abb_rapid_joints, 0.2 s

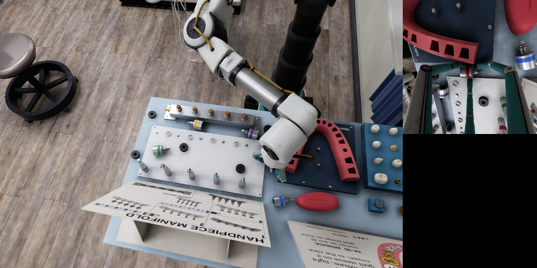R joints 55 20 -67 82 69 -97 88, 557 -52 14, -21 7 -97, 82 -53 -22, 44, tips 0 -29 199, 23 14 199, -25 14 200. Torso joints 490. Base. Camera 905 -146 868, -42 -17 -89, -22 97 -8
MoveAbsJ [55.3,19.9,-67.2,81.8,68.8,-97.4,87.5], vmax, fine, tool0;
g_MoveTo 43.8;
Set_thumb [0.0,-28.8,199.4];
Set_index [22.6,14.4,198.8];
Set_middle [-25.5,14.4,199.6];
Set_torso [489.9];
Set_base [0.0,0.0,0.0];

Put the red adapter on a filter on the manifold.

MoveAbsJ [55.3,19.8,-67.3,81.6,68.8,-97.3,87.4], vmax, fine, tool0;
g_MoveTo 27.5;
Set_thumb [0.0,-17.8,199.4];
Set_index [15.6,8.4,199.8];
Set_middle [-15.5,8.4,199.6];
